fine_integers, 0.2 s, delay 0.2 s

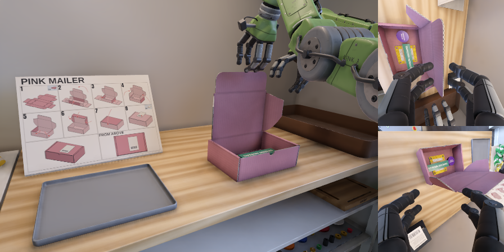R 658 -137 260, 0 54 -84, 17 83 54, 84, tips 18 -50 147, 18 50 147, -18 51 146, -18 -50 146. L 649 46 320, 44 0 -90, 90 2 44, 30, tips 19 23 146, 18 -23 147, -18 -23 147, -18 23 147. Base. Camera 7 548 353, 87 -40 -29, -41 -91 3
65773,-13695,26002,-2507,-29539,-8732,8427,1819,-5016,14661,1842,5011,14653,-1842,5113,14625,-1842,-5041,14642,64920,4567,32045,19539,19860,4544,2992,1863,2297,14635,1842,-2295,14653,-1842,-2286,14667,-1842,2310,14674,0,0,0

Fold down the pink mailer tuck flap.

65784,-13668,25961,-2507,-29531,-8742,8433,1821,-5033,14659,1842,5008,14641,-1842,5164,14598,-1842,-5076,14641,66682,4472,28492,19335,20376,4516,1867,1862,1861,14601,1842,-1691,14537,-1842,-1640,14553,-1842,1664,14560,-11,9,0
